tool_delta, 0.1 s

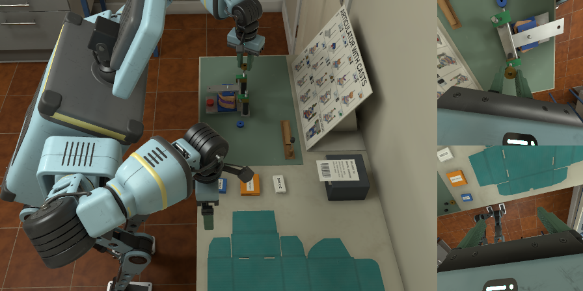R -36 928 583, 0 100 0, 2 0 -100, 110. L 73 1061 1203, 0 100 -1, -88 0 47, 23. Base. Camera 1206, -1 78 63, 100 1 0

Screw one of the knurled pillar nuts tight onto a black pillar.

L500500502500500500490 B500500500
